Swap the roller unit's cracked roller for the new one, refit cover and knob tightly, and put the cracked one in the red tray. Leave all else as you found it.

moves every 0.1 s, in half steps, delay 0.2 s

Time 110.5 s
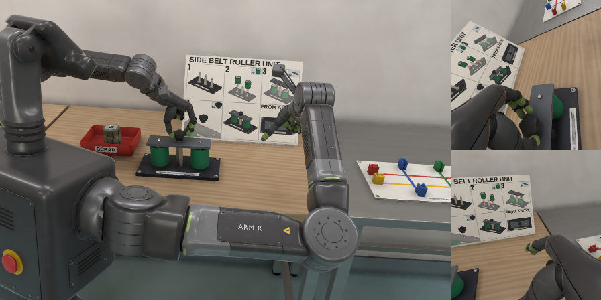C529 R539610477452582532555500583096t515490624i523602626m507604625r490541566l479539560e547612374 L473629503500600499426499433036t516479624i525429625m506428625r490458557l478458551e376577500

L497496499500374500500
L497498499500374500500e612484449
L497498499501372502500e614508452
L497498499499372503500t499500500i499502500m500503500r500502509l501503508e613542462
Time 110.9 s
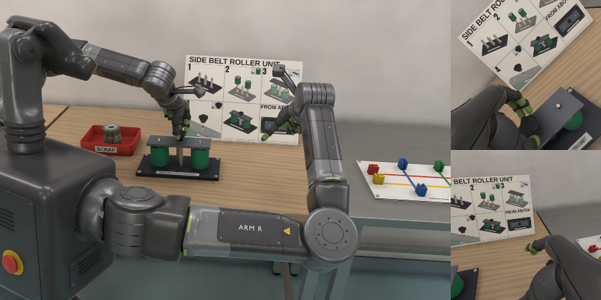C529 R539610477452582532555500583096t515490624i523602626m507604625r490541566l479539560e547612374 L473629503501600500497500400036t516479624i525429625m506428625r490458557l478458551e393570492

L498498497498374501500t499500500i499504500m500505500
L495502496497380502500e590538452
L497500495498416501500t500490499i499504500m500503499r500500501e567510452
L497498495500466500500t502474493i499510497m499510496r500500498l500499498
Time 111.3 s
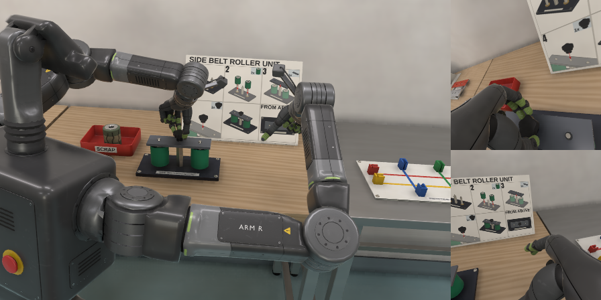C529 R539610478452582531555500583096t515490624i523602626m507604625r490541566l479539560e547612374 L473629504500600500571500429033t515479624i524432625m506431625r490460565l479461559e412577485

L497498495500534500500t504462485i498517494m499517492r500500497l501500497e482500516
L495498496500586500500t504464485i498518493m499519491r500500497l501500497e444502546
L495496499500618500500t503466487i497518494m500520492r500500497l501500498
L496496500500628500500t501468488i497517495m500518493r500500497l500500498e405478548
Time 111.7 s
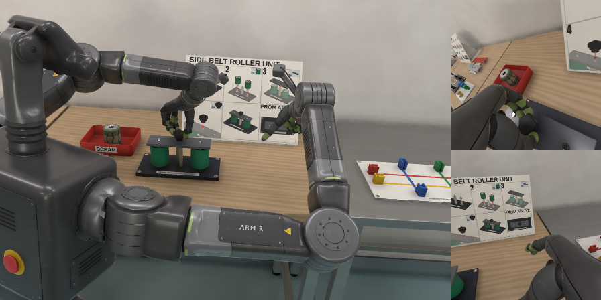C529 R539610477452582532555500583096t515490624i523602626m507604625r490541566l479539560e547612374 L473629503500600500566500425026t517473623i524433625m506431625r490460563l479461556e411576485

L496496500500630500500t500471490i498515496m500516495l500500498
L496496500500630500500t499476492i499511497m500511496r500500497l500500498
L496498500500630500500t498483495i499507498m500508497l500499498
L496498500502630499500t498488497i499505499m500506498r500499497l500499498
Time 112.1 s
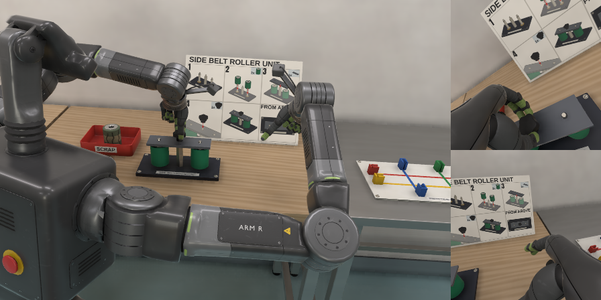C529 R539610477452582532555500583096t515490624i523602626m507604625r490541566l479539560e547612374 L473629503500600499490499400027t517475624i524434625m506432625r490460560l479461554e392574495

L496498500502626499500t497491498i499503499m500504499
L496498500502622499500t497492498l500499499e424554532
L497498502502616499500t497489498i499505499m500506498r500499499l500499499
L497498502501612497500t498484496i499507498m500508497l500499499
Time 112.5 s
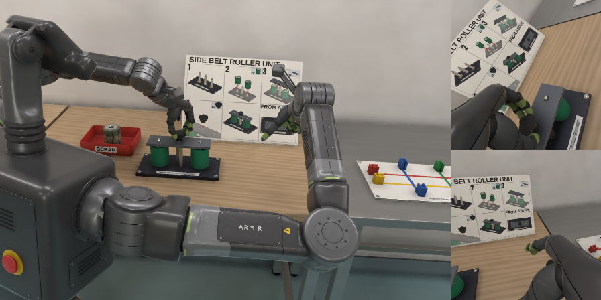C529 R539610477452582532555500583096t515490624i523602626m507604625r490541566l479539560e547612374 L473629503499600499422499438029t516476624i524433625m506431625r490459557l478460552e375582503

L497498502501610497500t498479494i498510497m500510496r499499499
L498498504501608497500r499499499e516578514
L498498504501608497500t498479494m500510497e545590508
L498498504499614498500t498478494
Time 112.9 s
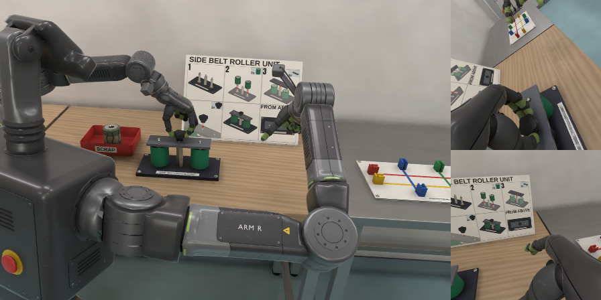C529 R539610477452582532555500583096t515490624i523602626m507604625r490541566l479539560e547612374 L473629502499600500400499503028t516475624i524434625m506432625r490458556l478459551e372594506

L499498505499622498500t498483496i499507499m500508498
L500498504501630497500t499495499i500503499m500503499
L499498503501624497500t500501500i500500499m500500499
L498498501501586497500t499502500i500499500m500499500
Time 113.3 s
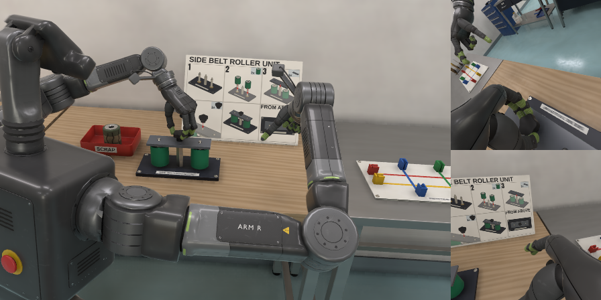C529 R539610477452582532555500583096t515490624i523602626m507604625r490541566l479539560e547612374 L472629503499600500429500571028t518475624i524433625m506432625r490458556l478459551e387604504

L498498501499540498500t498502500i499499500m500498500
Lt498502500i499499500m500497500
L495498499i499499500
hold
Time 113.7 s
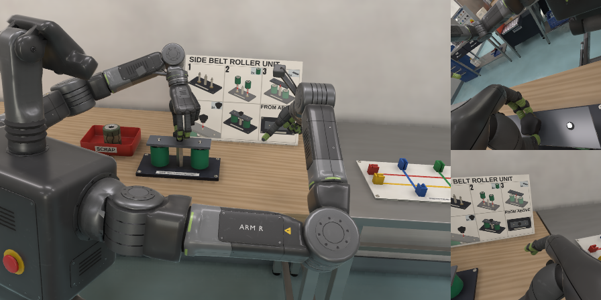C529 R539610478452582531555500583096t515490624i523602626m507604625r490541566l479539560e547612374 L473629503500600499461501592033t517478624i524430625m506430625r490458556l478459551e398602500

L497498499501476502500
L498498501501432502500e432510527
L496498500502394499500r500500501
L495498499501376497500
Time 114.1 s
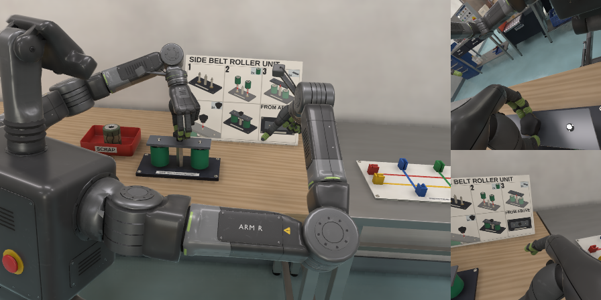C529 R539610477452582532555500583096t515490624i523602626m507604625r490541566l479539560e547612374 L473629503499600500446499584035t516479624i523430625m506428625r490458556l478459551e394603502

L496496498501378497500e404482519
L499496498501382497500
L499496498501388497500
L498496497500390496500
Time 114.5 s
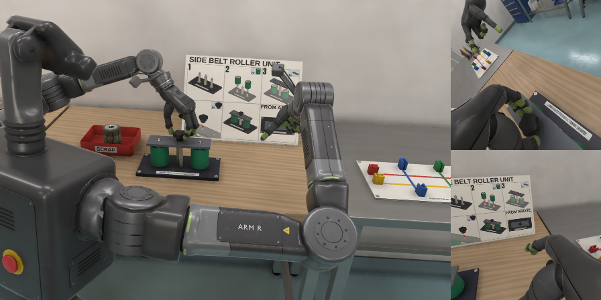C529 R539610477452582532555500583096t515490624i523602626m507604625r490541566l479539560e547612374 L473629503499600501402499522036t516480624i523429625m506428625r490458557l478459551e375601506

L497496499499390498500i501499500m500499500r500501502l500501501e504468495
L497496499499384498500r500502505l500501503
L499498498499378498500t499500500i500498500r500501503l501503504
L501496497502374499500r500500502l501501505
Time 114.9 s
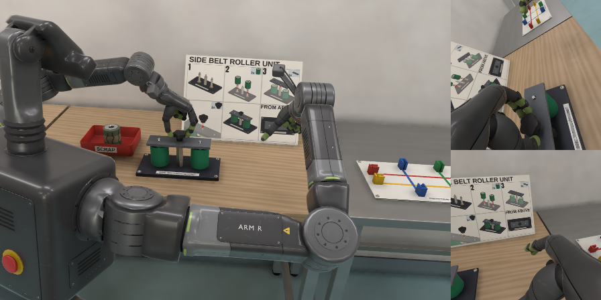C529 R539610477452582532555500583096t515490624i523602626m507604625r490541566l479539560e547612374 L472629503499600500412499452036t516480624i524429625m506428625r490459559l478460552e374594506

L499496498500372500500i500499500r500500502e594448466
L497496499500374500500l500500502e602448457
L496498498501372502500r500500502l500500502e604436444
L496498498501372502500r500500502e605446434
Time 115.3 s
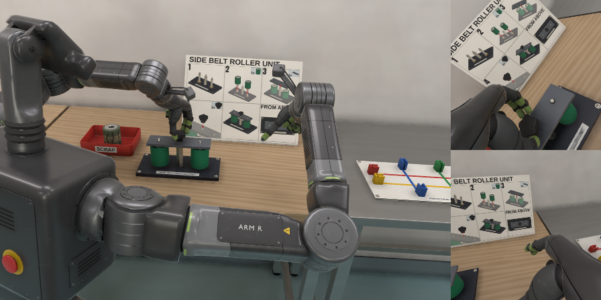C529 R539610477452582532555500583096t515490624i523602626m507604625r490541566l479539560e547612374 L473629503501600499474500403037t515480625i524427625m506427625r490459562l478461557e389585500

L496496498501372502500t500497500i500502500m500502500r500501504l501500502
Re500498500 L497494499500372500500t500494500i500505500m500504500e600494437
L496500498498380501500m500504500r500500502e595484426
L496498498500412500500t500497499i500501500m500501500e567476436
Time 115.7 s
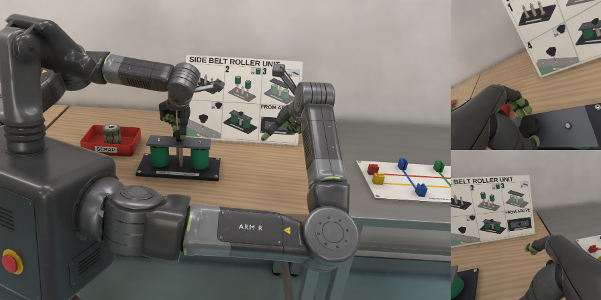C529 R539610477452582531555500583096t515490624i523602626m507604625r490541566l479539560e547612374 L473629503500600500553500415033t515478625i524429625m506429625r490460566l479461559e407579489

L496494498500458500500t502483495i499506498m500506497r500499498l500500499
L495496499500526500500t504470489i498513496m499514494r500500497l500500497e488504514
L496496500500582500500t504466487i498516495m499517493l501500497e447502544
L496496500500616500500t504465486i498517494m499518493r500500497
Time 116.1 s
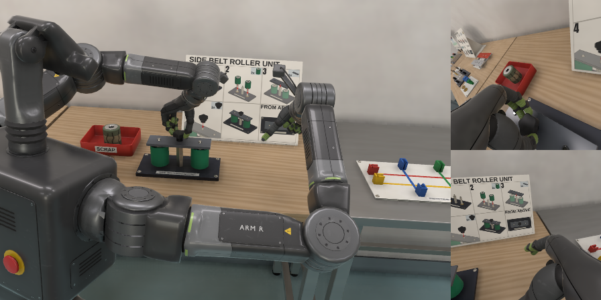C529 R539610477452582532555500583096t515490624i523602626m507604625r490541566l479539560e547612374 L473629503500600500578500437028t515474624i524432625m506431624r490459565l479461558e414576482

L496496500500628500500i498517495r500500497l501499497e407476547
L496496500500630500500t503468488i498515496m500515495
L496496500500630500500t501471490i498512497m500512496r500500497
L497496502500630500500t500476492i498510497m500510496r500499497l500500498
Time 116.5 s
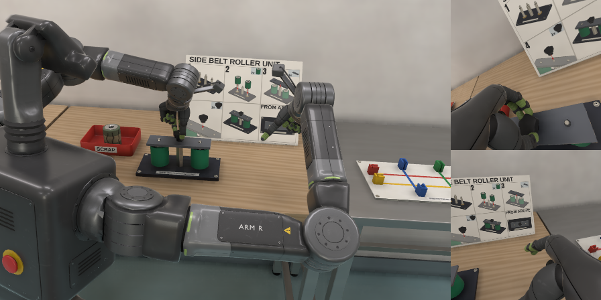C529 R539610477452582532555500583096t515490624i523602626m507604625r490541566l479539560e547612374 L473629503500600500512500401027t516474624i524433625m506432624r490460561l479460555e398574492

L497498502500628500500t499481495i499507498m500507498l500500498
L497498502501624497500t498486497i499505499m500505499r500499497
L497498502501620497500t498490498i499503499m501503499l500499499e419552533
L497498502501616497500t498491498r500499498l500499499
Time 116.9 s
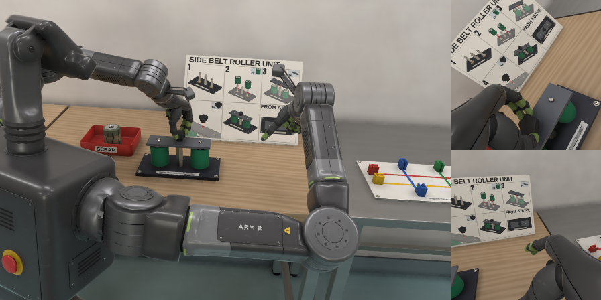C529 R539610477452582532555500583096t515490624i523602626m507604625r490541566l479539560e547612374 L473629503499600499436499423028t516475624i524433625m506432625r490459558l479460552e379580501

L497498502502612499500
L497498502499610498500t498485496i499506499m500506498r499499499l500499499
L499498503499608498500t499479494i499509498m499509497r499499499e513576513
L499498503499608498500t499477493i499510497m499511496e545590508
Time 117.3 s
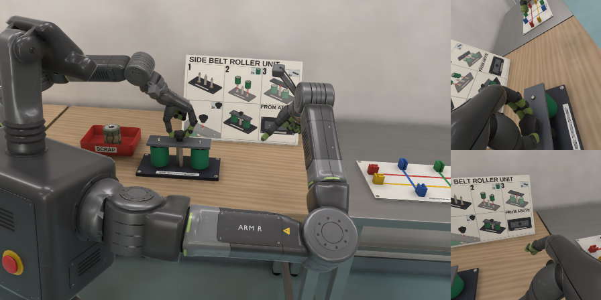C529 R539610477452582532555500583096t515490624i523602626m507604625r490541566l479539560e547612374 L473629503499600500401499485029t516475624i523432625m507431625r490458556l478459551e371590505

L499498503499614498500t498477493i499511497
L499498503499622498500t498481495i499509498m500509497
L499498503499626498500t499493498i499503499m500503499
L498498501499624498500t500501500i499500500m500499500
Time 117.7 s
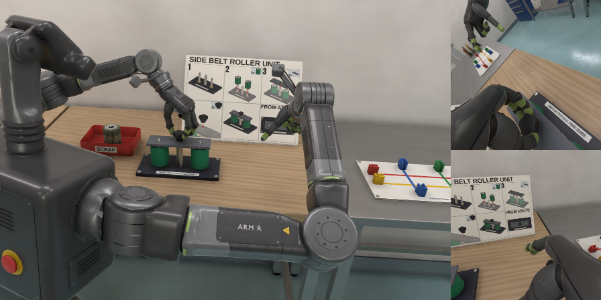C529 R539610477452582532555500583096t515490624i523602626m507604625r490541566l479539560e547612374 L472629503499600500416499554028t516474624i524432625m506432625r490457556l478458551e382603505

L500498500499588498500t500502500i500499500m500499500
L499498498499544498500t499502500i500499500m500498500
Lt499502500i500498500m500498500
Lt499502500
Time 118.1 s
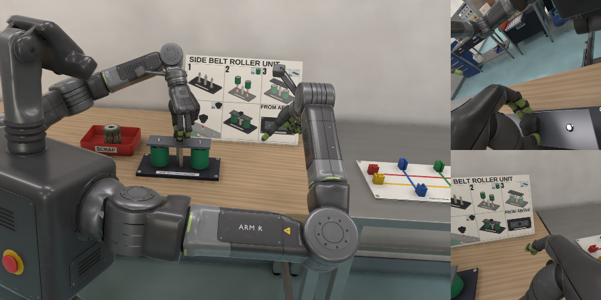C529 R539611477452582531555500583096t515490624i523602626m507604625r490541566l479539560e547612374 L473629503500600500460500592032t517477624i524430625m506430625r490457556l478458551e398602500

hold
L499498498500480500500i500499500r500501502l500501501
L499498498503438501500t499501500m500499500r500501504l500501504
L496498500503400501500l500501503e400510535
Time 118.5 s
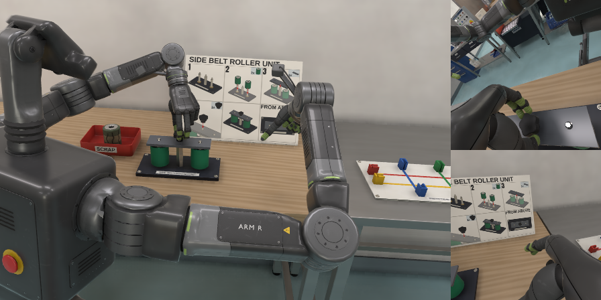C529 R539610477452582532555500583096t515490624i523602626m507604625r490541566l479539560e547612374 L473629503500600500458500591036t516479624i524428625m506428625r490458556l478459551e398603500

L493498500502380499500t499500500r500501506l501501505
L495496499498376497500
L498496497500380496500r500501505l500500503e423472512
L501496497501386497500r500500502l500500502
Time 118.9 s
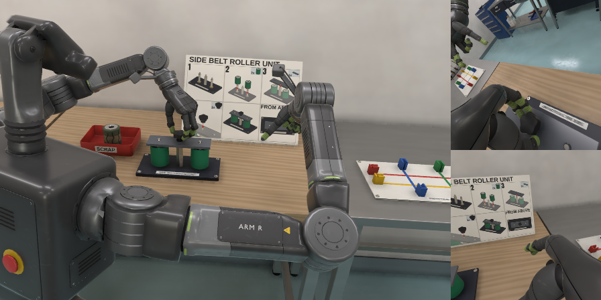C529 R539610478452582532555500583096t515490624i523602626m507604625r490541566l479539560e547612374 L472630503499600501410498543037t515479624i524428625m506428625r490459563l478460556e379603506

L501496497501388497500r500500502
L499496498499392498500
L497498499499388498500l501500501
L497498499499384498500
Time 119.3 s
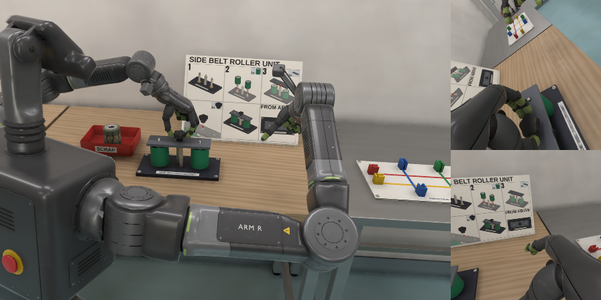C529 R539610477452582532555500583096t515490624i523602626m507604625r490541566l479539560e547612374 L473629503499600500404499472037t515479624i524428625m506428625r490460565l478460558e372595506

L499498498502380499500
L499496498502376499500l500501501
L499496498500374500500
L498498497500374500500e606458452
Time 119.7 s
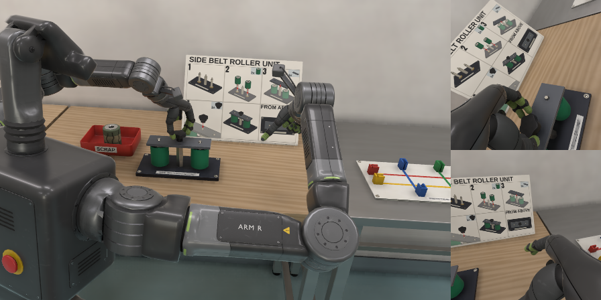C529 R539610477452582532555500583096t515490624i523602626m507604625r490541566l479539560e547612374 L473629503500600500450500413037t515479624i524428625m506428625r490460566l479461559e383587503

Re500498500 L496500498499376503500e605436434
L497496499501374502500t500498500i500501500m501501500
L497494499500374500500t500495500i500505500m501504500e600488437
L496498498500376500500t500495500e594500436
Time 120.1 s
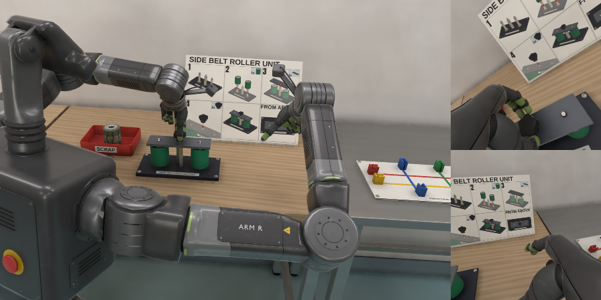C529 R539610477452582531555500583096t515490624i523602626m507604625r490541566l479539560e547612374 L473629503500600500528500404036t515479624i524428625m506428625r490460566l478461560e401578492

L496498498500410500500t500499500i500501500m500501500e567490445
L496496498500454500500t501488497i499504499m499505498r500500499l501500499
L496496498500520500500t503473491i498511496m499511495r500500497l501500497
L495498499500576500500t504465486i498517495m499517493e451488532
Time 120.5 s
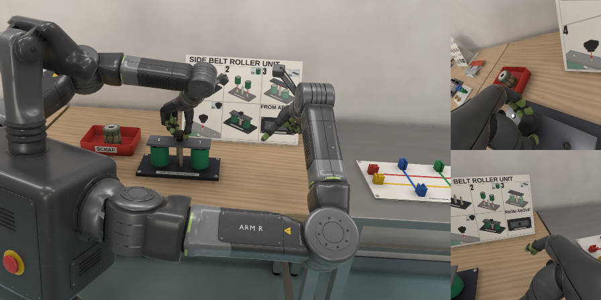C529 R539610478452582532555500583096t515490624i523602626m507604625r490541566l479539560e547612374 L473629503500600500578500437031t515476624i524431625m507430625r490460566l479461560e414577483

L495498499500614500500t503467487i498516495r500500497l501500497
L496496500500624500500t503467487i498517495m500517494r500500497l501499497
L496496500500628500500t502468488i498515496m500515495
L496498500500626500500t501471489i498514496m500513495r500500497l500500498e399520554
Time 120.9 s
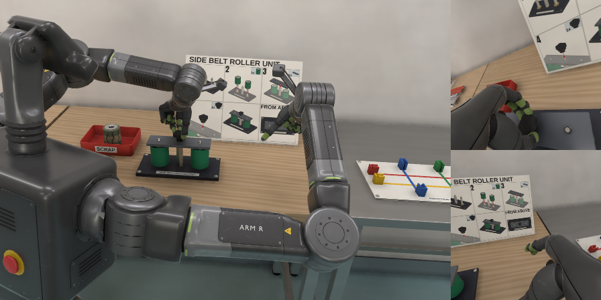C529 R539610477452582532555500583096t515490624i523602626m507604625r490541566l479539560e547612374 L473629503500600500529500404027t516474624i523433625m506431624r490460562l479461556e402575491

L496498500500628500500t500475492i499511497m499511496r500499497l500500498
L497498502500626500500t499481494i499508498m499508497l500500498
L497498502502626499500t499485496i499506498m500506498r500499497l500499498
L497498502501622497500t498489497i499504499m500504499r500499498e423554531
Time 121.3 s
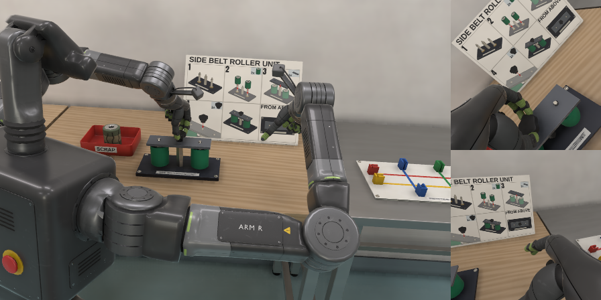C529 R539610477452582532555500583096t515490624i523602626m507604625r490541566l479539560e547611374 L473629503499600499451499413027t516474624i524433625m506431625r490459558l479460553e383579500

L497498502501618497500l500499499
L498498504499612498500t499483496i499507499m500507498r500499499l500499499
L498498504499608498500t499476493i499510498m500510497r500499499
L498498504499608498500t499475492i499511497m500511496e521572511
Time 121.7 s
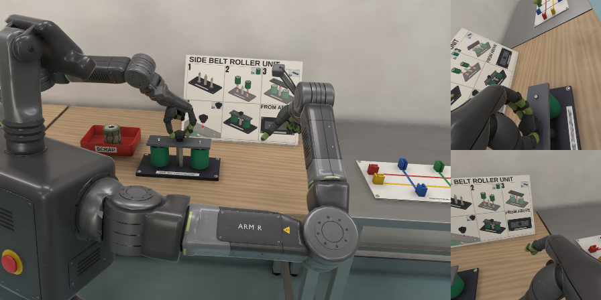C529 R539610477452582532555500583096t515490624i523602626m507604625r490541566l479539560e547611374 L473629503499600500404499471028t516475624i523432625m506431625r490458557l478459551e372589505

L499498503501610497500t499476493l500499500e545580505
L499500503499616498500t499478493i499509497m500509497r499499500
L499500503499622498500t499484496i499506498m500507498
L499498503499626498500t499494499i499502500m500502500r500500499
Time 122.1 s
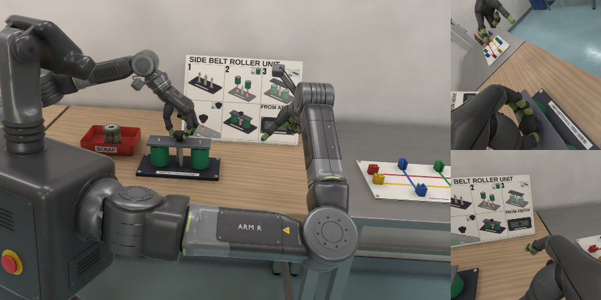C529 R539610477452582532555500583096t515490624i523602626m507604625r490541566l479539560e547612374 L472629503499600500408499539028t516475624i524433625m507432625r490457556l478458551e378602506

L501498502499622498500t500501500i499500500m500499500r501501500l500501500
L500498500499582498500t499501500i500499500
L499498498500540500500t499502500i500499500m500498500
Lt499502500i500498500m500497500
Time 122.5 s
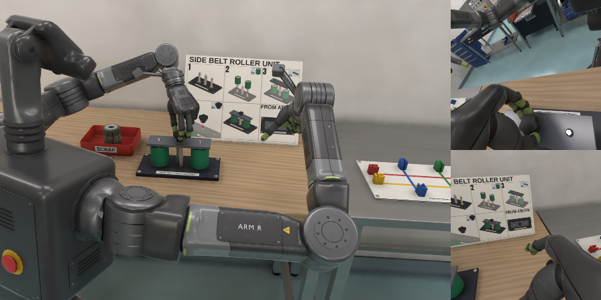C529 R539610477452582532555500583096t515490624i523602626m507604625r490541566l479539560e547612374 L473629503500600500457500590032t518477625i524431625m507431625r491458556l478459551e398603500

Lm500498500
hold
L497500499500476500500t499501500i500499500r500501502l501500501
L497500499500432500500r500501506l501500503e429510529
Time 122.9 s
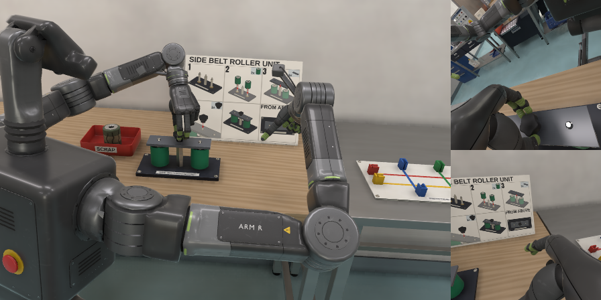C529 R539610477452582532555500583096t515490624i523602626m507604625r490541566l479539560e547611374 L473629503500600500461500592035t517479625i524429625m507428625r491458556l478459551e399602500

L496500500502394499500t499500500i500499500m500499500l501501503
L495496499501378497500t499500500r499501503l500502505
L496496498501376497500r499500502l500501503e402484520
L498496497500380496500r500500502l500500503
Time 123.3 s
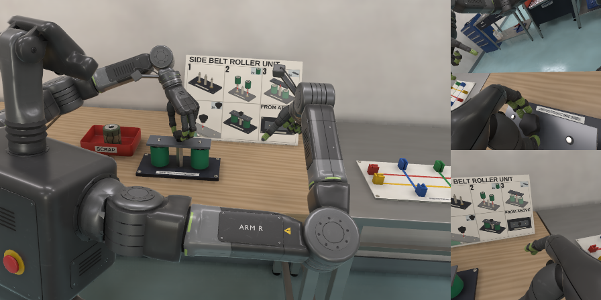C529 R539610478452582532555500583096t515490624i523602626m507604625r490541566l479539560e547612374 L473630503499600501419498558037t516479625i524428625m507427625r491459562l479460555e383604505

L499496498499386498500r500500502l500500502
L499496498499390498500r500500502
L499496498499390498500r500500502l500500502e501464495
L499498498501386497500r500500502l501500501
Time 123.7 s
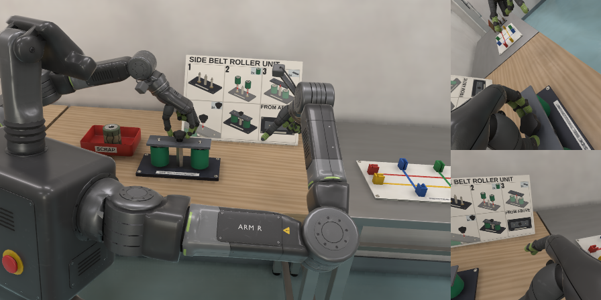C529 R539610477452582532555500583096t515490624i523602626m507604625r490541566l479539560e547612374 L473630503499600500401499487037t515479625i524428625m507427625r490460564l478461558e372597506

L499498498501380497500l501500501
L499496498500376500500
L499496498500372500500e592450467
L497496499501372502500
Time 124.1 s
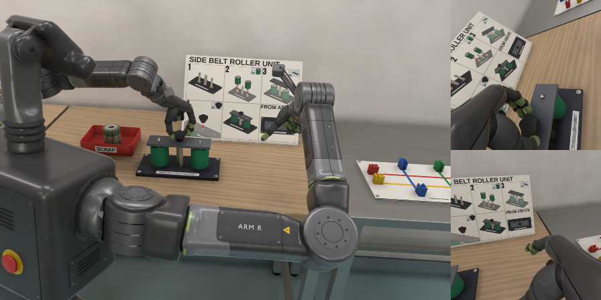C529 R539610477452582532555500583096t515490624i523602626m507604625r490541566l479539560e547612374 L473630503500600499437500422037t515479625i524428625m507427625r490460566l479461559e380590504

L496498498501372502500t500497500i500502500m500502500e604452448
Re500502500 L496498498501374502500t500499500i500505500m500504500e606438431
L496496498501376502500i500505500m500504500e597450429
L496494498501410502500t500498500i500501500m500499500
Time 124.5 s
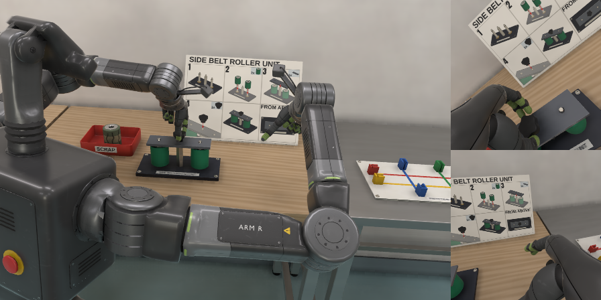C529 R539610478452582532555500583096t515490624i523602626m507604625r490541566l479539560e547612374 L473630503500600500514500401034t515478625i524429625m507429625r490460566l479461559e398580495

L496498498500458500500t501488498i499503499m499503499r500500499l500500499
L497500499500526500500t502473492i498511497m499511496r500500497l500500497e484490505
L496498500500582500500t504462484i498518494m499518493e439474523
L496498500498616501500t503465486m500516494r500500497
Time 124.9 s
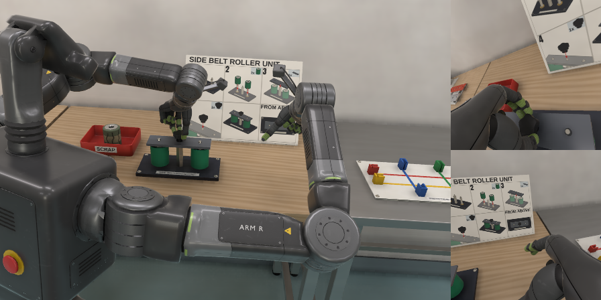C529 R539610477452582531555500583096t515490624i523602626m507604625r490541566l479539560e547612374 L473630503500600500546500411028t516475624i523432625m506431625r490460565l479461558e406577489

L496498500498628501500m500516494r500500497l501499498
L496498500500628500500t501469489i498515496m500514495l501499498
L497498502502630499500t501474491i498512497m500512496r500500497l501499498
L497498502502626499500t500479494i498509498m500509498r500500497l500500498
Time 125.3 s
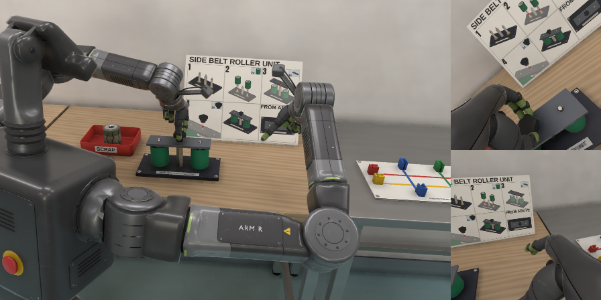C529 R539610477452582532555500583096t515490624i523602626m507604625r490541566l479539560e547612374 L473630503499600499471499404027t516474624i524433625m506432624r490460561l479460555e388577497

L497498502500626500500t499485496i499506499m500506499l500500498
L497500502499620498500t498491498i499503499m500503499r500499497l500500498e443558525
L497500502499614498500t498493498i500502499m500502499l500499498
L497500502501610497500t497494498
